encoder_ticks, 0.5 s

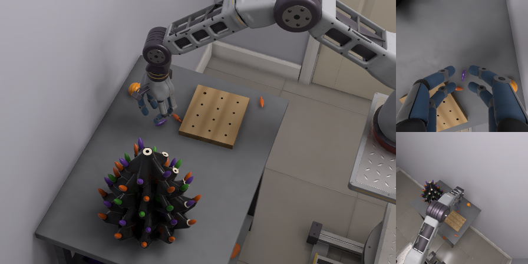R joints -14 52 75 4 51 32, 960 178 84, 2 6 -100, 94 -35 0, 24, tips 18 -20 147, 18 20 147, -18 20 146, -18 -20 146. Torso joints 385. Camera 486 1271 1545, 18 -58 -79, -93 -35 4
1891,2645,2902,2091,2623,2414,24,18,-20,147,18,20,147,-18,20,146,-18,-20,146,385

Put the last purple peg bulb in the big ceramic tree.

1896,2682,2905,2089,2579,2516,24,18,-20,147,18,20,147,-18,20,146,-18,-20,146,385
